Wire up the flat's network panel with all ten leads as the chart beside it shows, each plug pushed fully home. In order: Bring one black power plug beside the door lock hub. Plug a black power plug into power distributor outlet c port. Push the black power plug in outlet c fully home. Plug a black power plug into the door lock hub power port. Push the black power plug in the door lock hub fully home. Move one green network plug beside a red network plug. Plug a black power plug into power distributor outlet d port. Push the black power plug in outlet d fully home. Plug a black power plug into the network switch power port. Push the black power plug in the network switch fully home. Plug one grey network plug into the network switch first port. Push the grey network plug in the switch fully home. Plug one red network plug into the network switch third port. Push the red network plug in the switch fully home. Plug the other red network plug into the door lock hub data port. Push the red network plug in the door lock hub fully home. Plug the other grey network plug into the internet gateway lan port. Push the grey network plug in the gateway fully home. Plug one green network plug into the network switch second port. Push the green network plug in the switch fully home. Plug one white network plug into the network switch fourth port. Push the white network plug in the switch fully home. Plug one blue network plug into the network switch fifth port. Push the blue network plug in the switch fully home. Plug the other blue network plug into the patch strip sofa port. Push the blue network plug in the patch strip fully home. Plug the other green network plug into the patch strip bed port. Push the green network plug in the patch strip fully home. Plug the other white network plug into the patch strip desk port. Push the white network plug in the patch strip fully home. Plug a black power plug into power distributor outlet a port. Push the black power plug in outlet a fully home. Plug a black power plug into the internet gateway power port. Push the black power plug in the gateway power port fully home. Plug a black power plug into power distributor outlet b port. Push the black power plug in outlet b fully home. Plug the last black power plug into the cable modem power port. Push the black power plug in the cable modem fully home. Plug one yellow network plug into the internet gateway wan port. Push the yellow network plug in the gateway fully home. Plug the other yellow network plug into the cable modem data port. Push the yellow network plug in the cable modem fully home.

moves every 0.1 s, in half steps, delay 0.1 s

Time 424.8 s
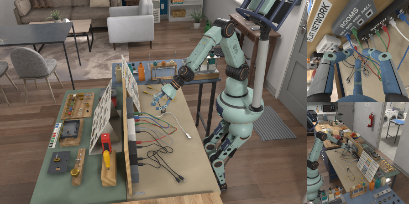C535 R501716556431566470553574542026t500479647i518511646m482510647e599623618

R521514508493488491500
hold
hold
hold
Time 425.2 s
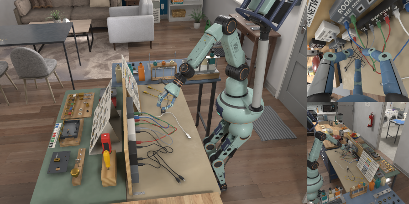C535 R506717557439569460552572546027t500479647i519511646m482510647e601621621

hold
R498500502491496492500
R500502502484490487500
R507506505491488490500
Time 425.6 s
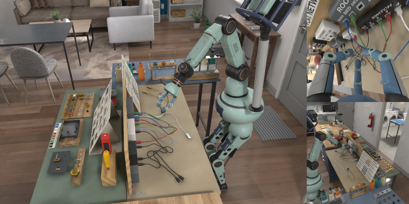C535 R506718557444569454554572544027t500479647i519511646m482510647e600622622

R517514507501486496500
R533526510507476497500
R544536516511466498500
R552544519513456498500
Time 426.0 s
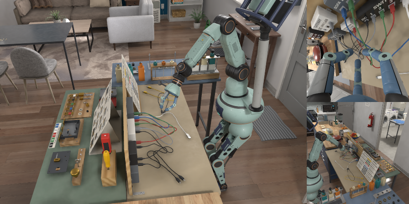C535 R512722558453572449549570553027t500479647i519511646m482510647e600622623

R555550520514450500500
R555554520510446502500
R552552517506444501500
R550554517504442499500
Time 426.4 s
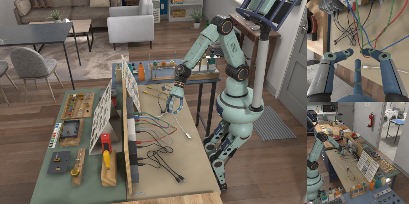C535 R526734563477576440519564574027t500479647i519511646m482510647e595623625

R546554514500444498500
R544560514494444497500
R543564511490446496500
R541570507489450494500
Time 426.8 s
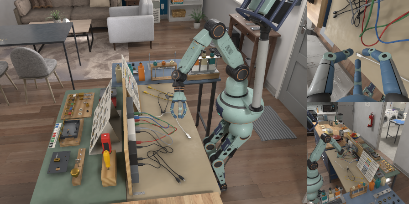C535 R537747565505574433488567573027t500479647i519511646m482510647e583631624

R536570502489456494500
R529562499491470492500
R519548497495484493500
R511534494497492495500
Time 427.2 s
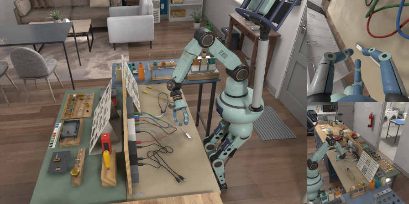C535 R544759565524569432475572565027t500479647i519511646m482510647e573640622

R505524493499496496500
R503514496
hold
hold
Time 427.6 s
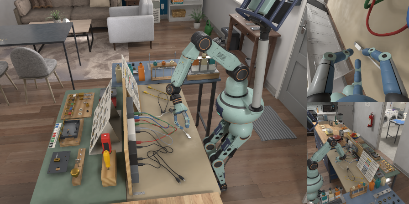C535 R545764564528568432475573563027t500479647i519511646m482510647e568645620

R505502485502500500500t500499500m499501500
R509506469
R513516462
R514526466502498502500
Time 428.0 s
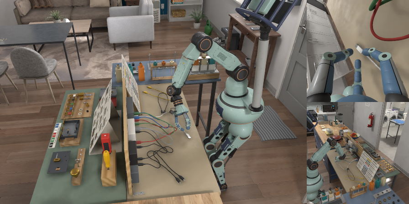C535 R547765559528569433475573564028t500478647i519511646m481511647e569646617

R510528477
R506526489
R501520494
R500516498
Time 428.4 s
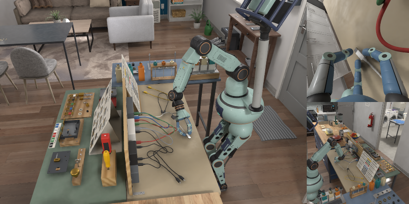C535 R548771556528569433474572564028t500478647i519511646m481511647e567650614

hold
R500504500
Rt500506500i496499501m504499501
hold
Rt500506500i496499501m504500501
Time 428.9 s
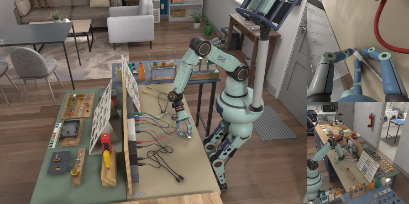C535 R548772556527569433474572564025t500479647i518509646m482509646e566651613

Rt500506500i495499500m505499500
Rt500506500i495499500m505499500
Rt500506500i499501500m501501500
Rt500506500
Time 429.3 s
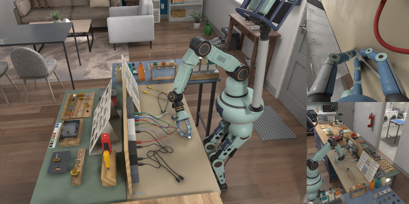C535 R548772556527569433474572564012t500488647i514506647m486506647e566651613

Rt500506499
Rt500502499i497500499m503500499
Rt500505497i490496496m510496496
Rt500510494i484492491m516492491
Rt500513492i480490488m520490488
hold
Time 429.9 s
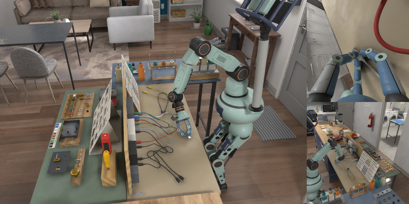C535 R548772556528569433474572564008t500493646i513506647m487506646e566651613

Rt500510494m519492489
Ri481492489
Rt500509495
hold
R500500500
R500498500t500508496i482493490m518494490
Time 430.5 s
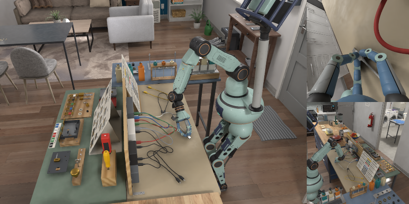C535 R548772556528569433474572564006t500495645i513505646m487505646e566651613

R502494500t500507496i483494490
R502488500i483494491m517494491
R500484500t500506497
R500478500i483495491m517494491
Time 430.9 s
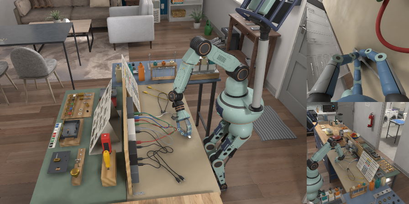C535 R549770556527569433474572564006t500495644i513505646m487506646e567649614

R500472500
R502468500
R504462503498502502500
R501444504501510504500
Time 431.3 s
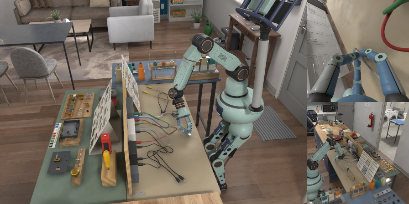C535 R549765556527569433474572564006t500495645i513506646m487506646e570645615

R498424510505522507500t500505498m517495491
R491410517507538505500
R479408525510552504500
R467418527508558501500
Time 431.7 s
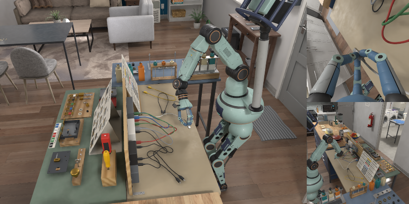C535 R547749558513572432483569570006t500495645i513506646m487506646e583632620

R461432526504558499500
R454442522502558498500
R448448521500558498500t500504498i482496491m518495491
R446454517497558495500
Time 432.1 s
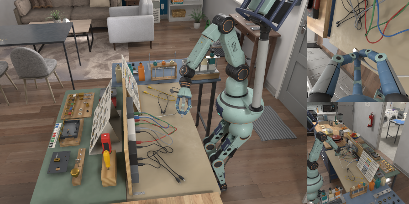C535 R538733564482575436516566573006t500496645i513506646m487506646e601621627

R441456512494558497500
R434460507492558497500
R430466504496556501500i482495490m518495490
R421470497508550514500t500503498
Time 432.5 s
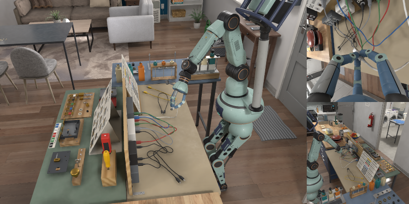C535 R524724567459574446547568556006t500496645i512506647m487506647e607618629

R417472490519544521500
R412478483513548518500
R411488477502554513500
R409500474491554507500
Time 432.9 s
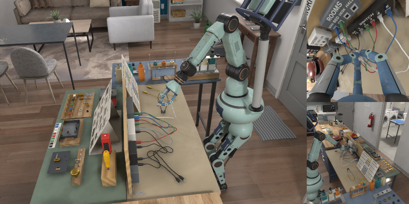C535 R505718567435570472558570541006t500495645i513506647m487506646e603620623

R411512475483550505500
R424520481483538503500t500502499m519496490
R440522486489524504500
R453522492495514503500i481495490
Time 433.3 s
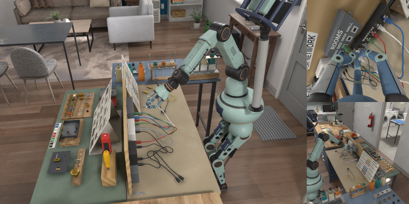C535 R485721562426567491566575509006t500495645i513506647m487506646e588631610

R465520494498506502500
R474516496500502502500
R484512497
R492504499
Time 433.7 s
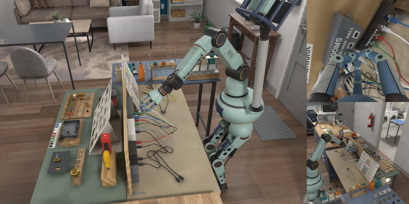C535 R478724561425566494566575505006t500495645i512506647m487506646e584635608

hold
hold
hold
Ri481495489
hold
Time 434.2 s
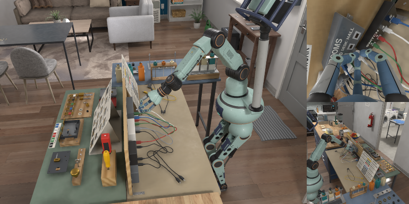C535 R477725561424565494565576505006t500495645i512506647m487506646e584636607

R496500499
R492498499m520496489
R489496496
R488498498500498502500
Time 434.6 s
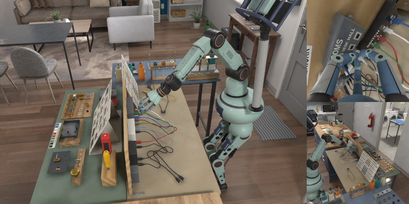C535 R476724561424565494565576505006t500495645i512506646m487506646e583637607

R490500498t500508496i485492492m515492492
R492500499500500500500
R492500499
R492500499m516493491
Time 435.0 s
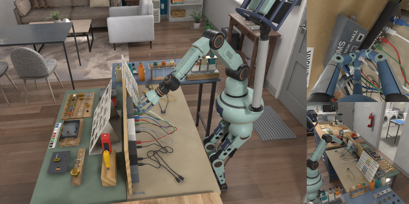C535 R474724561424565494565576505006t500496645i513506647m487506647e582638607

Ri484493491
hold
hold
R494502499t500508495i482492489m518492489
R490502498i481491489m519491489
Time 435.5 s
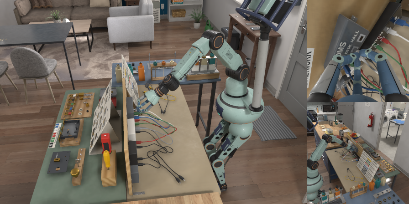C535 R473724560424565494565576505004t500497644i513505646m487505646e582638607

R490502498
R488502500
R488504500
R490504498
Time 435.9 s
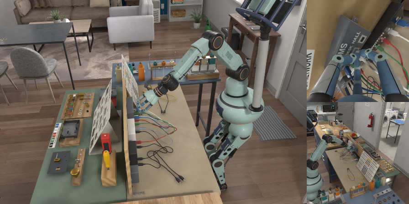C535 R472724560424565494565576505004t500498643i513505646m487506646e581639607

R488504498
R488506500
hold
Rt500505497i485493492m514493492
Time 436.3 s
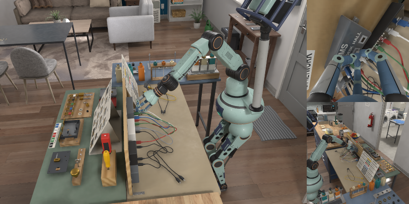C535 R472724560424565494565576506003t500499643i513505646m487506646e580639606

R496504501t500502499i495498498m505498498
R502502502t500499500i501501500m499501500
R502502502t500497500i503502500m498502500
R506502501t500495500i504503500m497503500
R526498502
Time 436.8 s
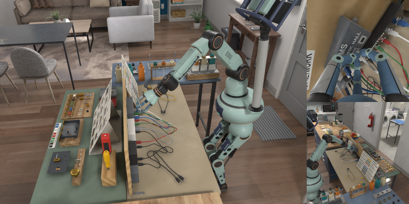C535 R472724561424565494565576505007t500497643i514506647m485506647e581639607

R544492505i501501500m497502500
R534492504t500498500i499499500m498502500
Rt500494502i498500500m502500500
Rt500492503
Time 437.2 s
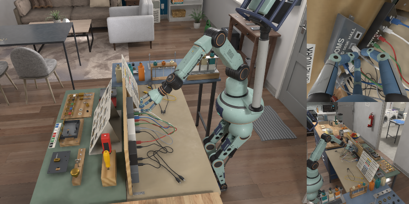C535 R479723561424565494564576505014t500493643i517508647m483508646e585635608

Rt500493503
Rt500501502i495498500m505498500
R498500502
R493502503t500505500i495498500m505498500
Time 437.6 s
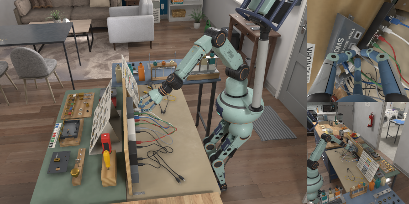C535 R478723561424565494565576505015t500486646i514507647m486508647e585635608

R493504503t500505500i495498500m505497500
R496504501t500505500i495498500m505497500
R498506500500502500500t500505500i495497500m505497500
R496506499t500504500i495497500m505497500
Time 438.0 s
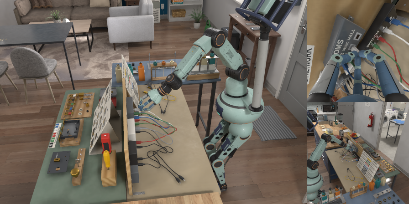C535 R477724562424565494565576505002t500493647i508505647m492505647e584636608

R492502499t500506497i492495496m508496496
R490500498t500508496i491494494m510494494
R486498498t500508496i490494494
R482496497t500508496m511493494
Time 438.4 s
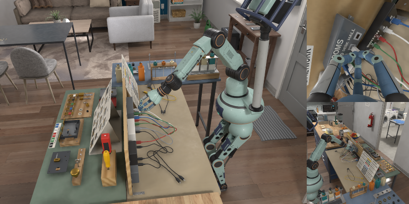C535 R477724561424565494565576505000t500494647i507504648m493505648e583636607

R478496498500500500500t500508496i488492493m511491493
R476496498t500506497i490492494m510492494
R476498498
R480500499
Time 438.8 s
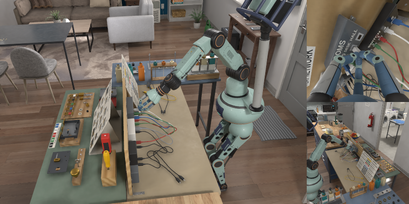C535 R475723561425566494566575505000t500497646i508507648m492508648e583637607

hold
R482500501i490491494
hold
hold
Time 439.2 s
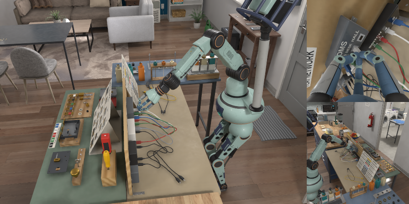C535 R475722561425566494566575505001t500497646i507508648m492509648e582637607

R492502501500500500500
R502504502
R508502503500502500500t500500499i495494496m506493496
R510500504t500492500i503500498m498499498
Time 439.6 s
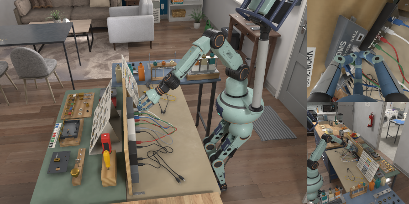C535 R475723561426567494566575505000t500495647i507505648m492506648e583636608

R510496502t500487500i509504499m493503499
R508492501t500488500m492504499
R510490502
R514488500
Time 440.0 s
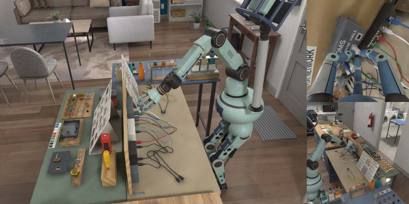C535 R477722562425566495566575504017t500483646i514508646m486508646e584635608

R522484502
R530480501t500497500i503502500m497502500
R546480504
R562484505
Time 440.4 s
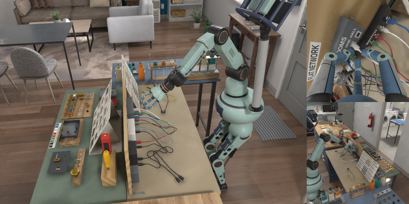C535 R483718562425566495566575505023t500480646i517510647m483510646e588632610

R580494508
R592508510
R586520509
R574526509
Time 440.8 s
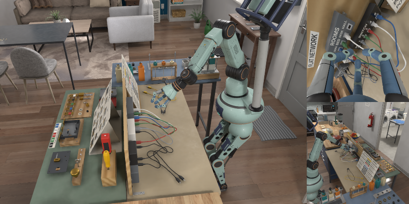C535 R503719564425566495566575505026t500479646i518511647m482511646e600624614

R554526505
R538520504
R520512501
hold
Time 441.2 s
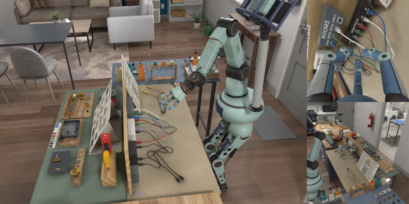C535 R512722565425566495566575504026t500479646i518511647m482511647e603622615

hold
hold
B500502500
B500507500
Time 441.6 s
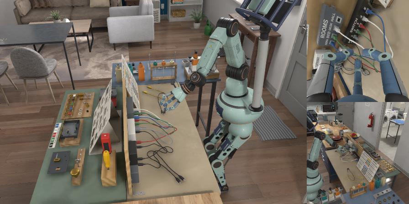C535 R512723565425566495566575505026t500479646i518511647m482511646e603622614

B501514500
B501520500
B501526500
B501530500
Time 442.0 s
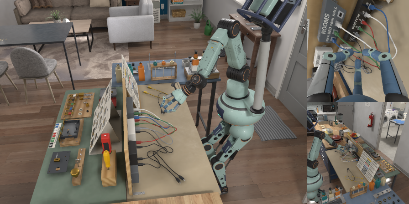C535 R513723556425566495566575505026t500479646i518511647m482511646e603622606

B502532500
B502532500
B502532500
B501529500
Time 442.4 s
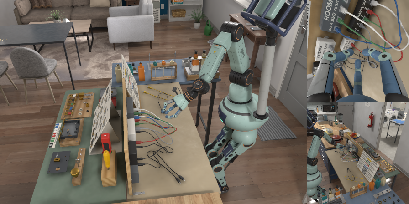C535 R513723544425566495566575505026t500479646i518511647m482511646e604622596

B501525500
B501519500
B501512500
B500505500
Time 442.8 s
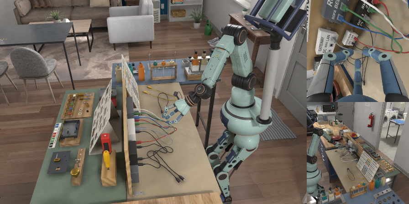C535 R514723533425566495566575505026t500479646i518511647m482511646e605622584

hold
hold
hold
hold
